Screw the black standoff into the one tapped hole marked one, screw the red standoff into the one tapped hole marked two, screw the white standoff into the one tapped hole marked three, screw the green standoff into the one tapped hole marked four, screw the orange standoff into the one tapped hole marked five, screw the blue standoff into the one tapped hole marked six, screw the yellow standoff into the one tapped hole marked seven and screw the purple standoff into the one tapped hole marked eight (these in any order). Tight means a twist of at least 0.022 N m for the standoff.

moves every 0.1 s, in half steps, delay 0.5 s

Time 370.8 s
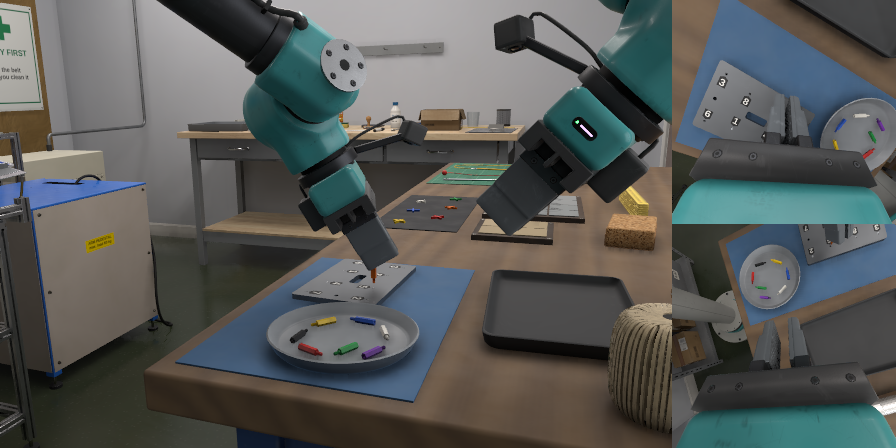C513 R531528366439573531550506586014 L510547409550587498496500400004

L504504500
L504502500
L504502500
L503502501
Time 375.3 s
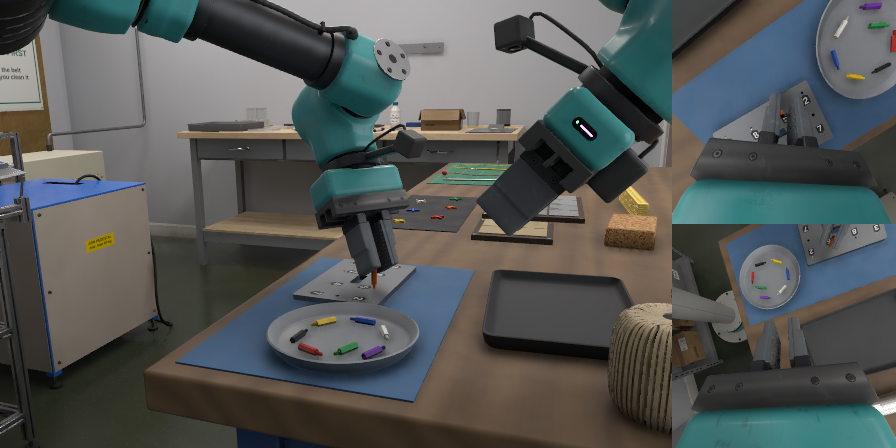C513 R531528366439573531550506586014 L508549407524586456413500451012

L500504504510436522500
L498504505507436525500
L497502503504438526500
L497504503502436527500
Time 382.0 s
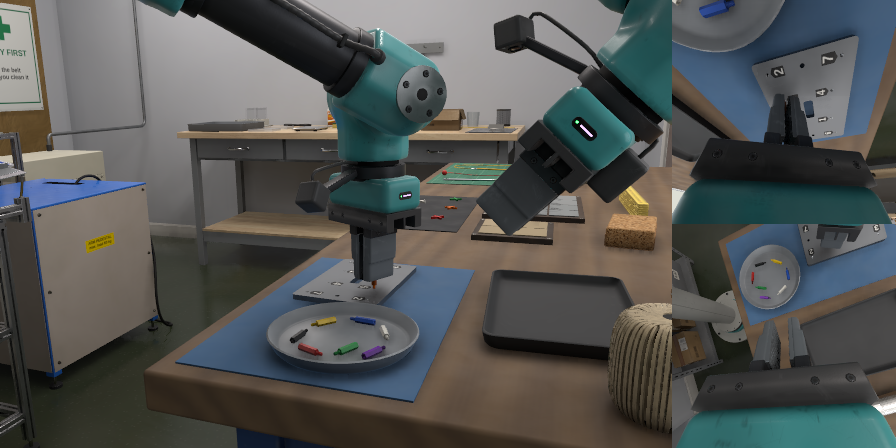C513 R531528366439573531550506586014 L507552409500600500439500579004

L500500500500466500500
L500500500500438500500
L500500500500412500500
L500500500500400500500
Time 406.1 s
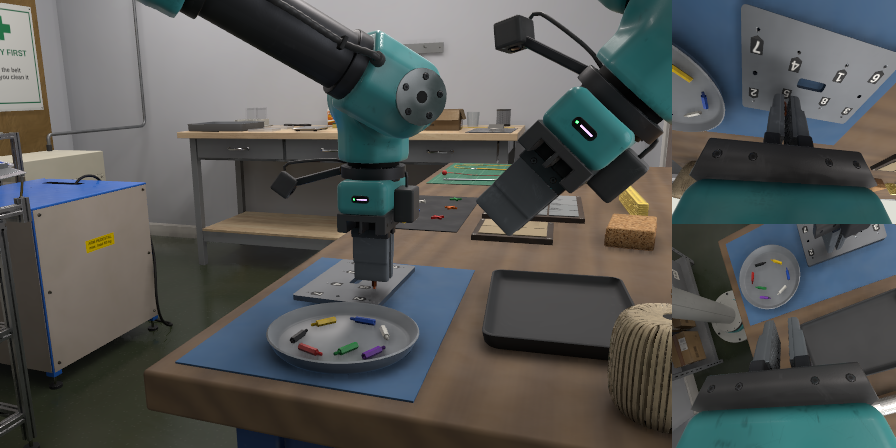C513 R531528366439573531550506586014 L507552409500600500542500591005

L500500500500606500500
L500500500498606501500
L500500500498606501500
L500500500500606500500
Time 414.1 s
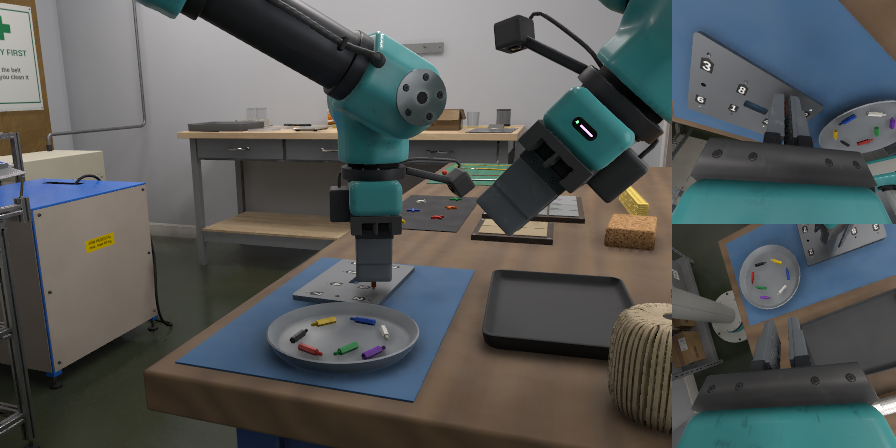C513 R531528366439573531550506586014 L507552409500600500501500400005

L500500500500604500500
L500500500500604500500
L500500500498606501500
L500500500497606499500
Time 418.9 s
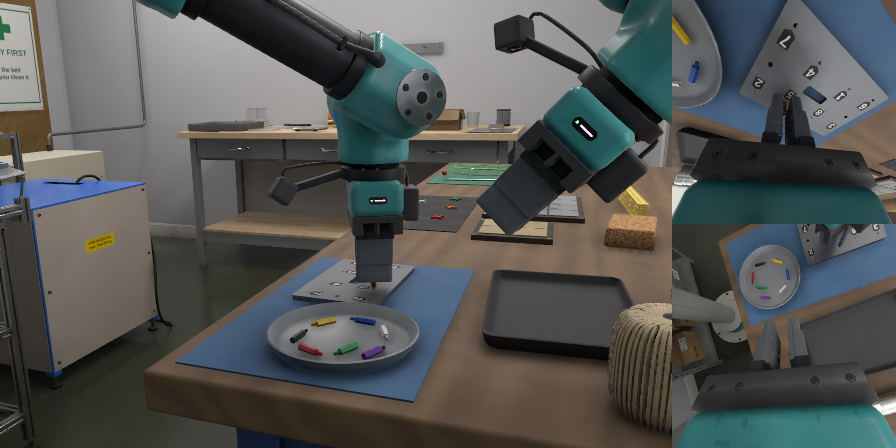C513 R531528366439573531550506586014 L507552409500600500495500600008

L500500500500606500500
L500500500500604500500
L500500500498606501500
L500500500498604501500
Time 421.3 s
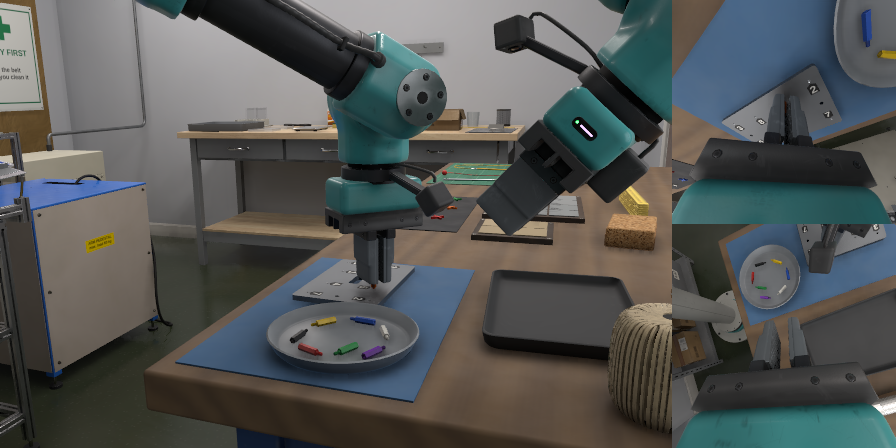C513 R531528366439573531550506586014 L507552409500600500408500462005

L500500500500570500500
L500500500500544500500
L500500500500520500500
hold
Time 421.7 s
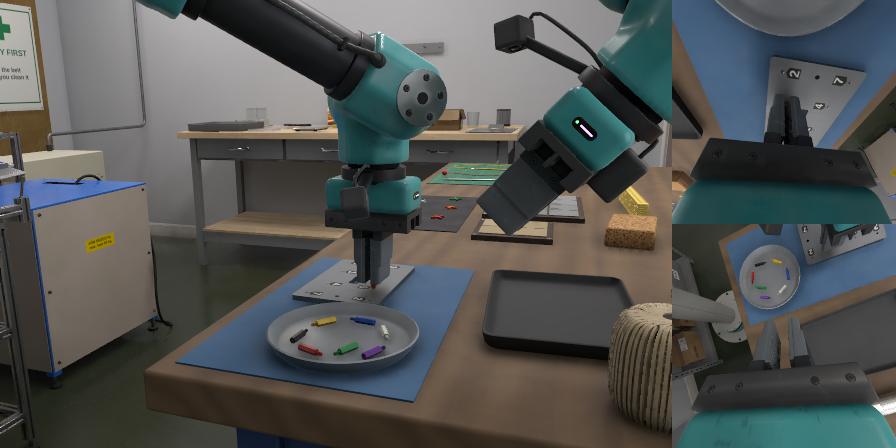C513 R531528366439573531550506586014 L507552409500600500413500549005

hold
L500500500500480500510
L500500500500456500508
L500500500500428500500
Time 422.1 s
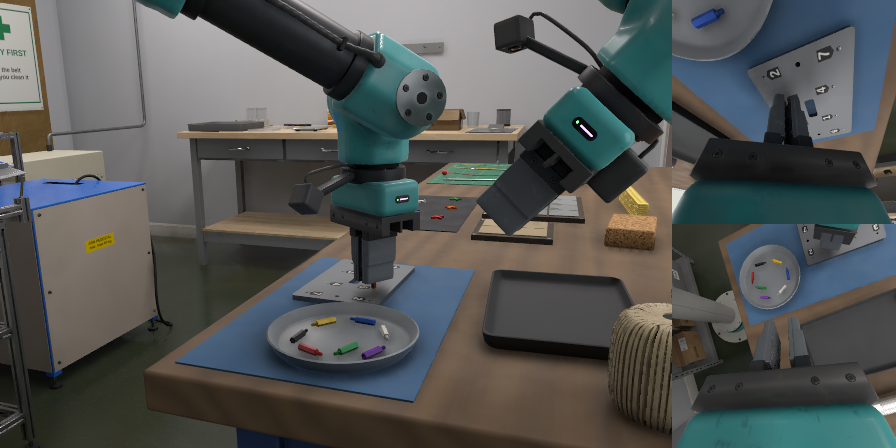C513 R531528366439573531550506586014 L507552409500600500444500583005

L500500500500408500500
L500500500500398500500
L500500500501396502500
L500500500501394502500
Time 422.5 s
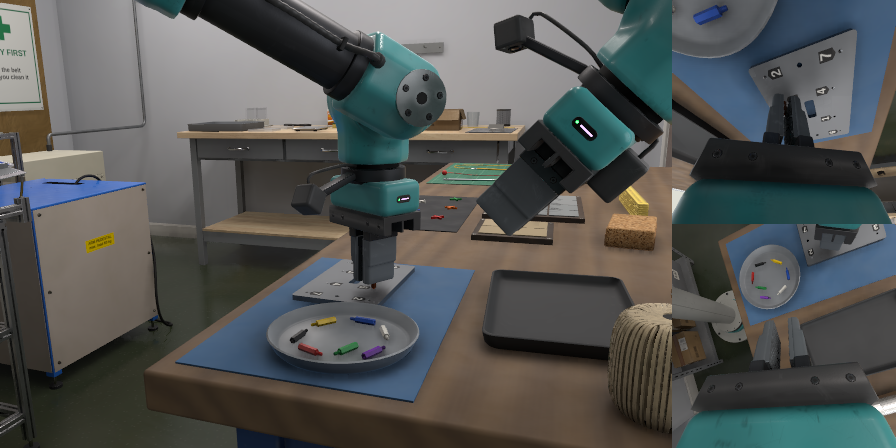C513 R531528366439573531550506586014 L507552409500600500436500577011

L500500500500394500500
L501500502500394500500
L500500500500396500500
L500500500500396500500
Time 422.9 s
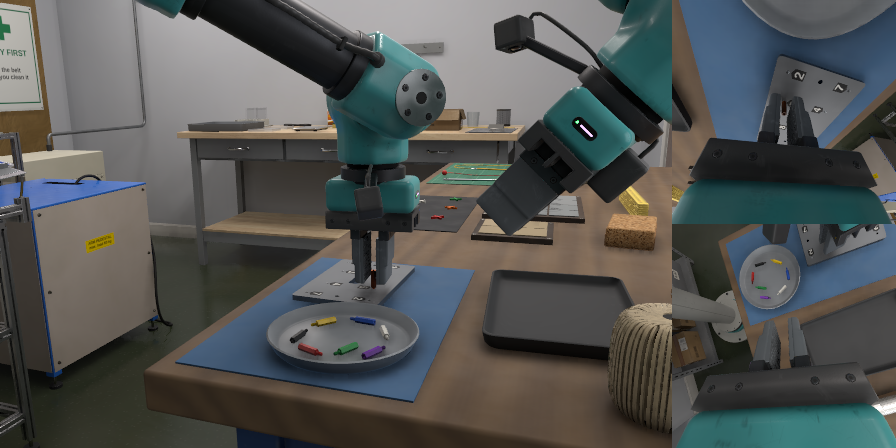C513 R531528366439573531550506586014 L507552409500600500402500518013

L500500500501394502500
L500502500501396502500
L500500500500396500500
L500498500500396500500
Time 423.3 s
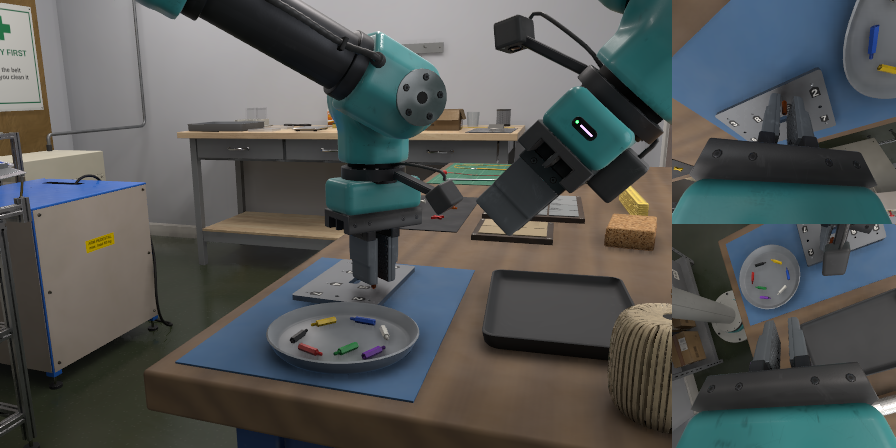C513 R531528366439573531550506586014 L507552409500600500414500450013

L500500500500394500500
L500500500500396500500
L500500500501396502500
L500500500501394502500
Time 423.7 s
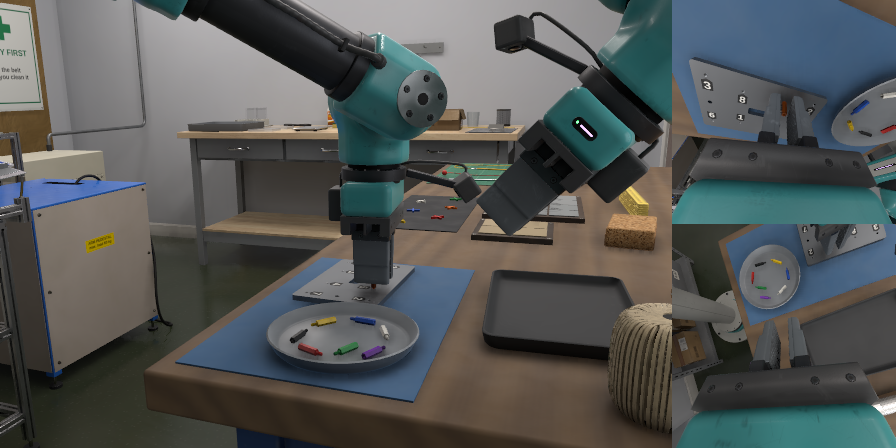C513 R531528366439573531550506586014 L507553409500600500485500401013

L500500500500396500500
L500500500500396500500
L500500500500396500500
L500500500500394500500
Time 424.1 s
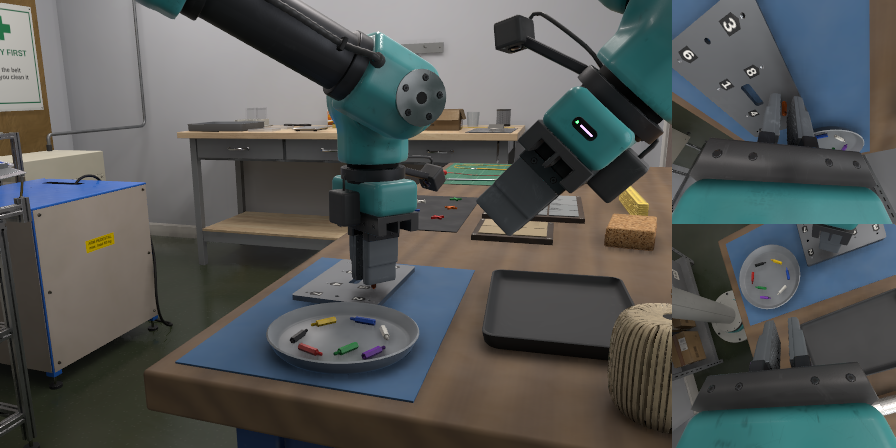C513 R531528366439573531550506586014 L507552409500600500560500420013

L500500500501394502500
L500500500501396502500
L500500500502396499500
L500500500502396499500
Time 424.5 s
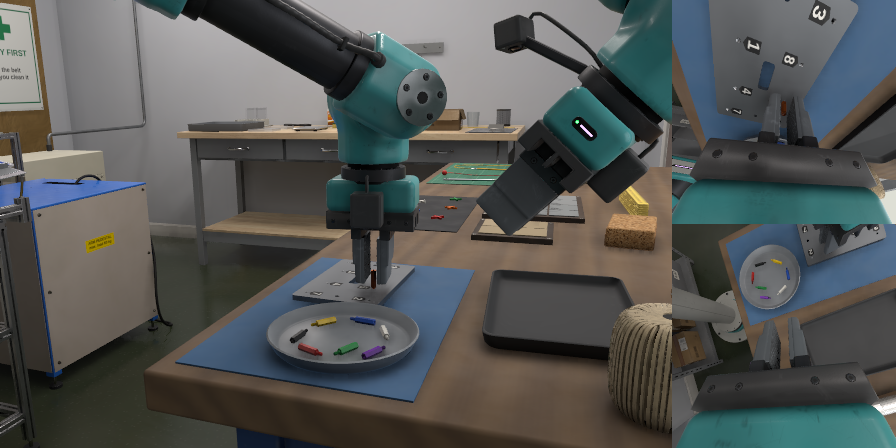C513 R531528366439573531550506586014 L507553409500600499599500487013

L500500500500396500500
L500500500500394500500
L500500500500414500500
L500500500500440500496
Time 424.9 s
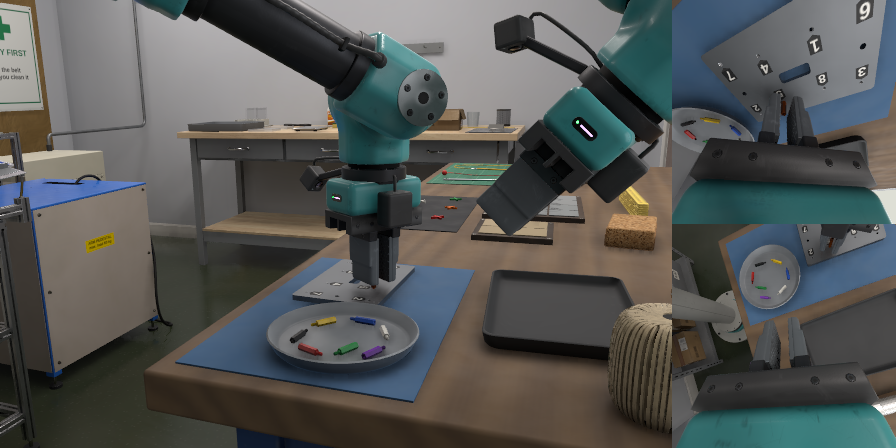C513 R531528366439573531550506586014 L507553409500600499584501555013

L500500500500480500500
L500500500500520500497
L500500500500558500500
L500500500500588500500
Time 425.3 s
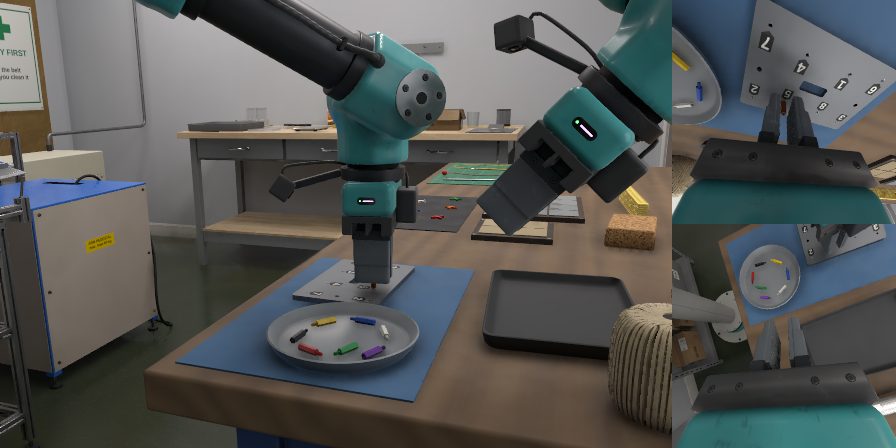C513 R531528366439573531550506586014 L507553409500600500511500599013

L500500500500602500500
L500500500500606500497
L500500500500604500500
L500500500500604500500
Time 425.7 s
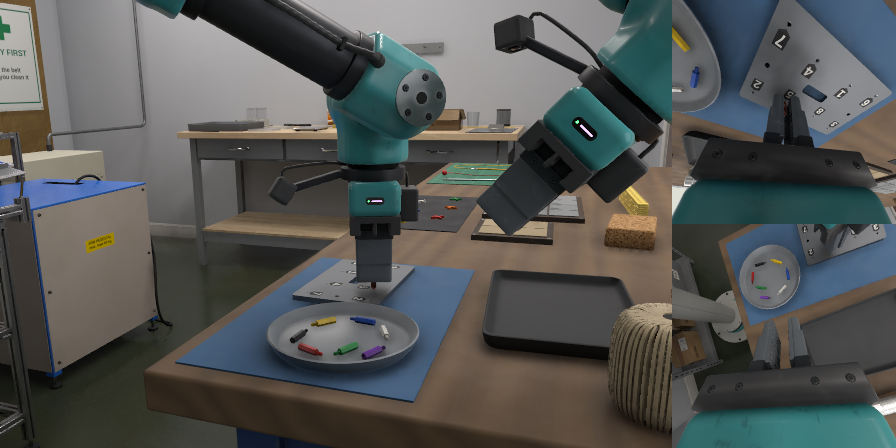C513 R531528366439573531550506586014 L507553409500600500501500600005

L500500500500606500504
L501500502500606500500
L501500502498602501504
L500500500500606500504
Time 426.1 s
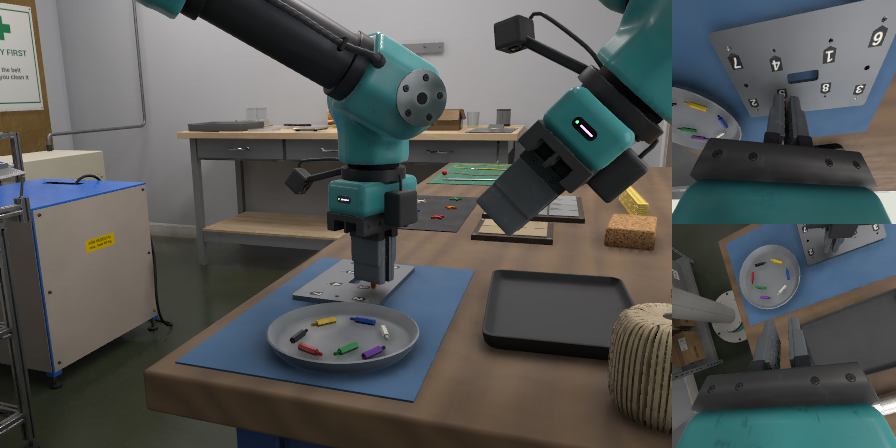C513 R531528366439573531550506586014 L507553409500600500574500567005

L500498500499606498500
L500498500500604500500
L500500500500604500500
L500500500500606500500
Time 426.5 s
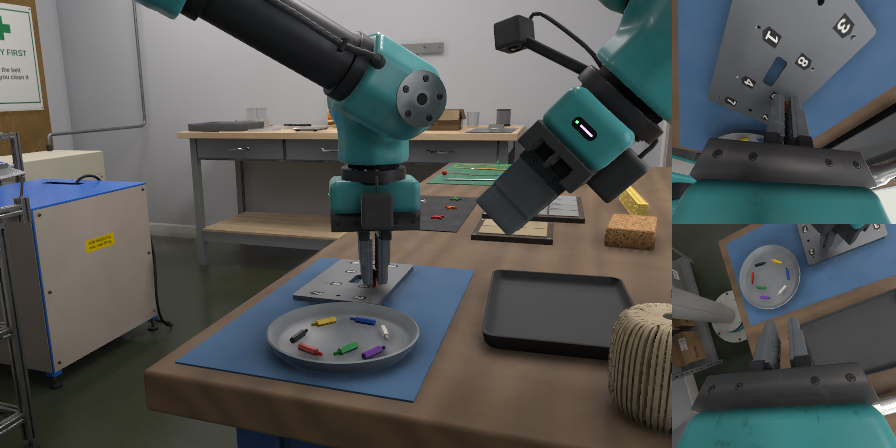C513 R531528366439573531550506586014 L507553409500600500600500504005

L500498500500604500500
L500498500500604500500
L500500500500606500500
L500500500498606501500
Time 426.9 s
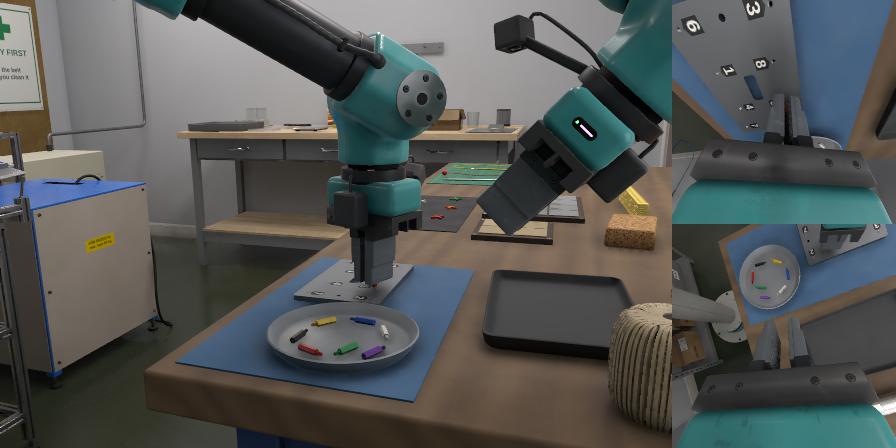C513 R531528366439573531550506586014 L507553409500600500573500431005

L500500500498604501500
L500498500499604498500
L500498500499604498500
L500498500499606498500
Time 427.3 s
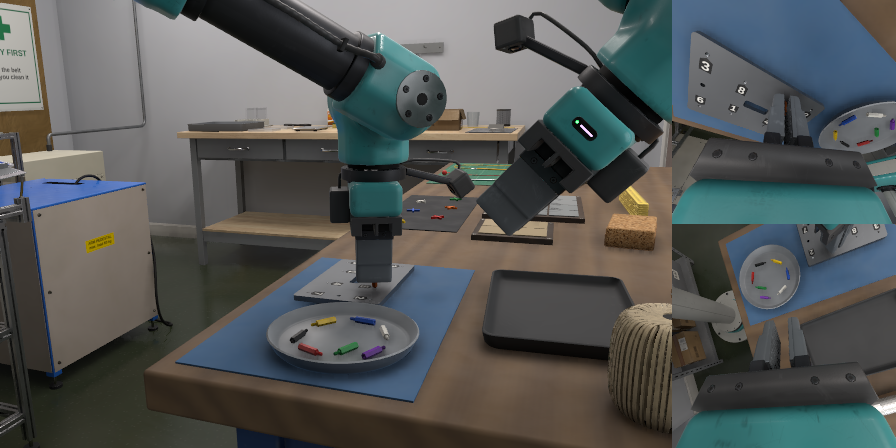C513 R531528366439573531550506586014 L507553409500600500492500400005

L500500500500604500500
L500500500500606500500
L500500500500606500500
L500498500500606500500
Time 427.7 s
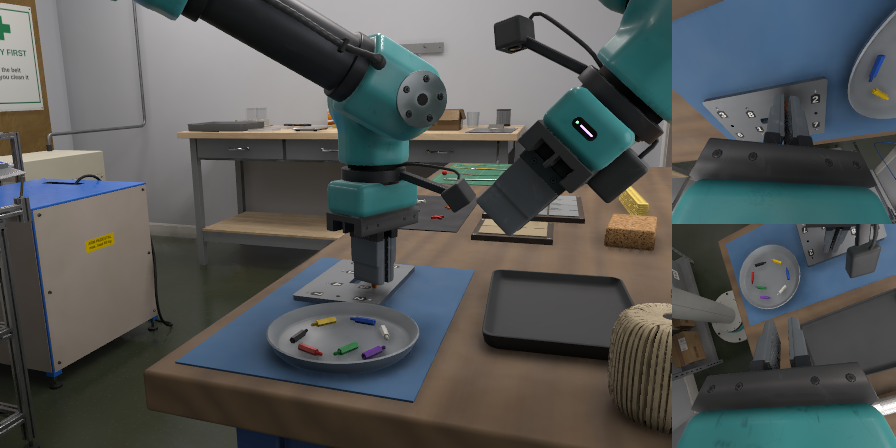C513 R531528366439573531550506586014 L507553409500600500423500437005

L500498500500606500500
L500500500499592498500
L500500500497570499500
L500498500500544500500
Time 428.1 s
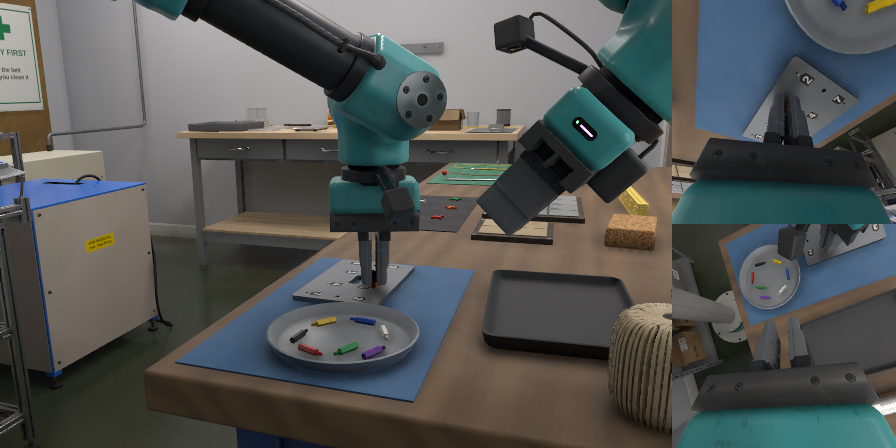C513 R531528366439573531550506586014 L507553409500600500401500511005

L500498500500520500500
hold
hold
hold
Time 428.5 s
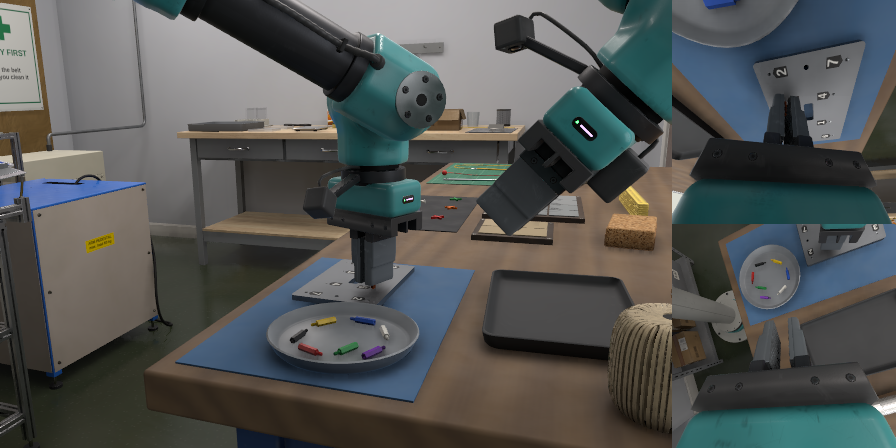C513 R531528366439573531550506586014 L507553409501600500433500574005

L500500500501480502510
L500500500501456502508
L500500500500430500500
L500500500500408500500
L500500500500396500500
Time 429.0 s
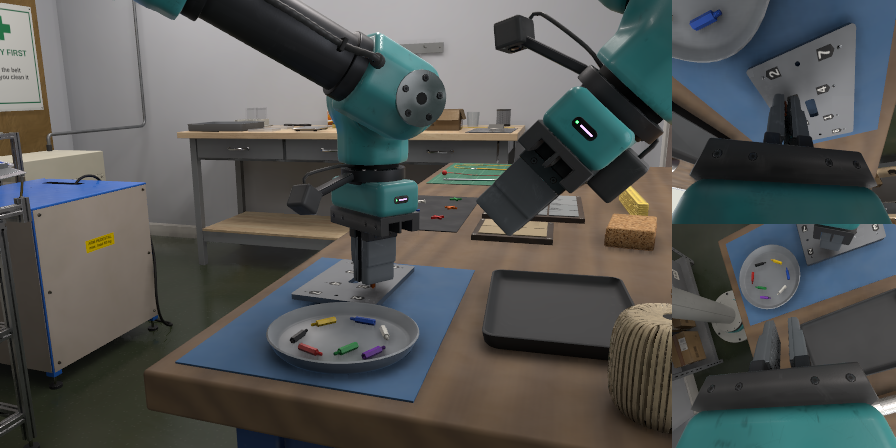C513 R531528366439573531550506586014 L507553409500600500444501583005

L500500500500394500500
L500500500501396502500
L500500500501394502500
L500500500500398500500
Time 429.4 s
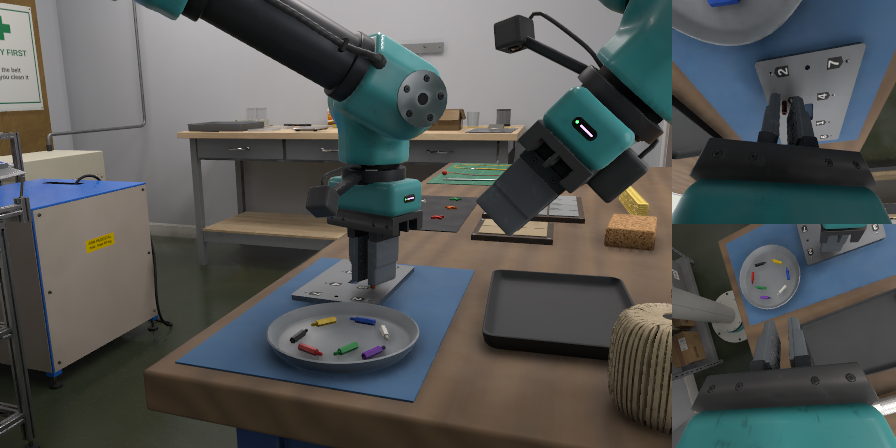C513 R531528366439573531550506586014 L507553409500600500427500568013

L500500500500396500500
L500500500501394502500
L500500500501394502500
L500500500500396500500
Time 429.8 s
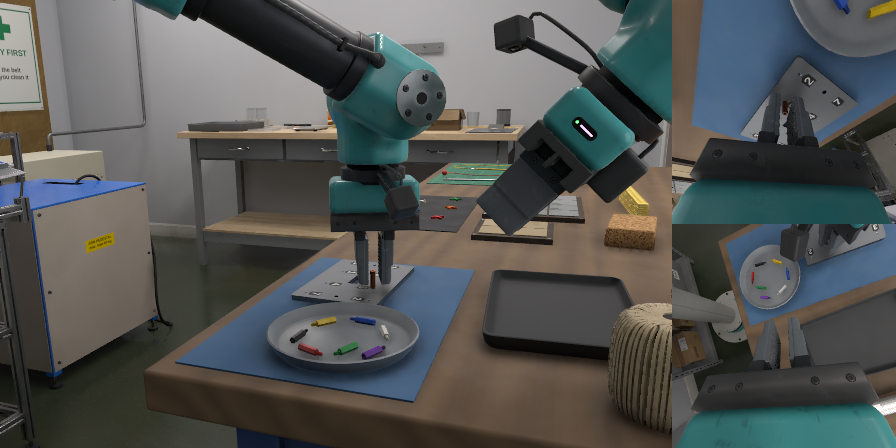C513 R531528366439573531550506586014 L507553409500600500401500487013

L500500500500394500500
L500500500501394502500
L500500500501396502500
L500500500502394499500
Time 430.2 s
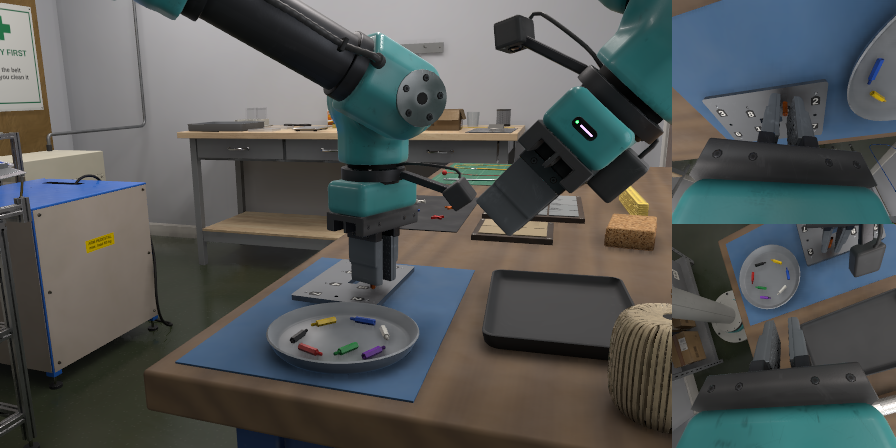C513 R531528366439573531550506586014 L507553409500600499432500427013

L500500500502394499500
L500500500500396500500
L500500500500396500500
L500500500500394500500
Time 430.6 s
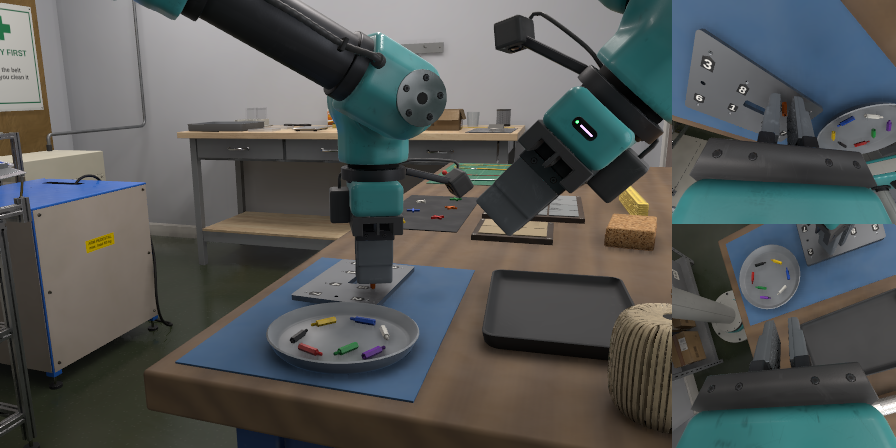C513 R531528366439573531550506586014 L507553409500600500505500400013

L500500500500394500500
L500500500500396500500
L500500500500396500500
L500500500500396500500
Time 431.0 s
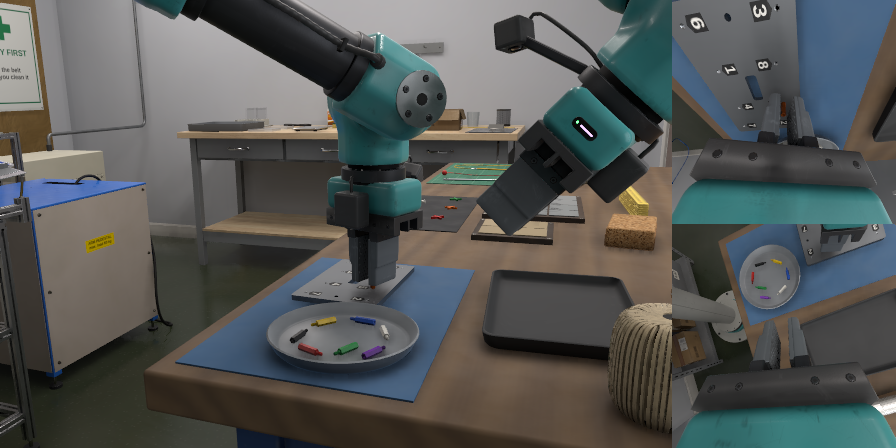C513 R531528366439573531550506586014 L507553409500600500575500434013

L500500500500394500500
L500500500500394500500
L500500500501394502500
L500500500501396502500
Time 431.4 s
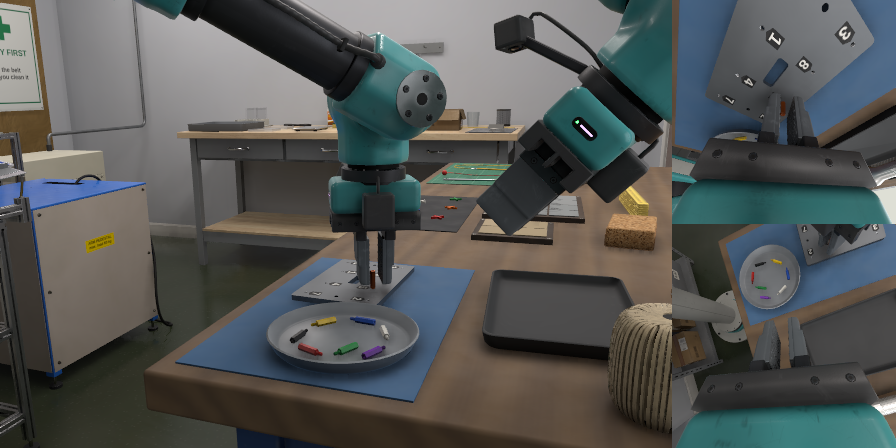C513 R531528366439573531550506586014 L507553409500600500598500518013

L500500500500414500500
L500500500500438500496
L500500500500478500500
L500500500500520500497
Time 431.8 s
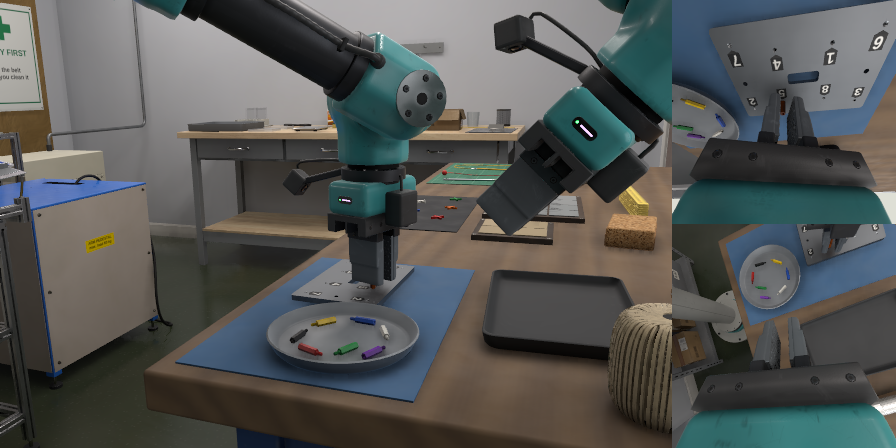C513 R531528366439573531550506586014 L507553409500600500556500583013

L500500500500558500500
L500500500500588500497
L500500500499602498500
L501500502499606498500
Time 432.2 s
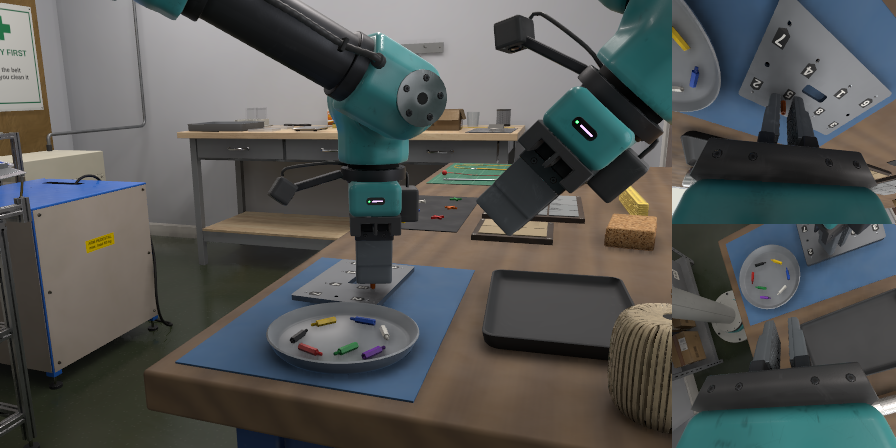C513 R531528366439573531550506586014 L507553409500600499496500600009

L501500502500606500504
L500500500500606500500
L500500500499604498500
L500500500499606498500
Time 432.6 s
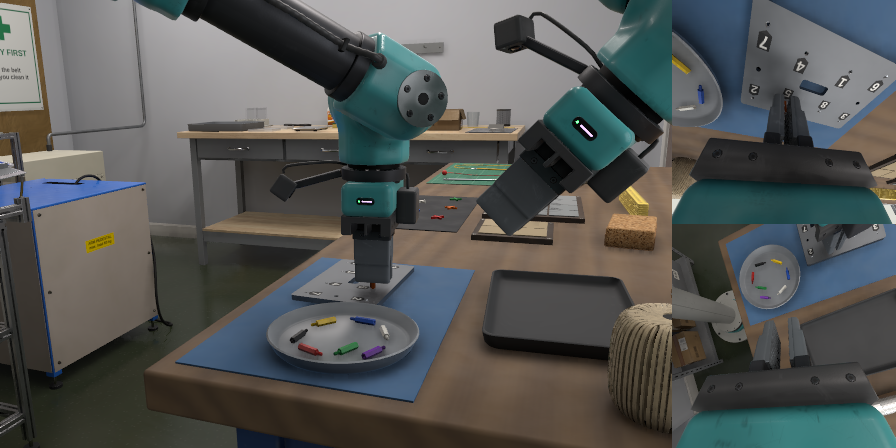C513 R531528366439573531550506586014 L507553409500600500533500595005

L500500500500606500500
L500500500500604500500
L500500500500604500500
L500500500500604500500
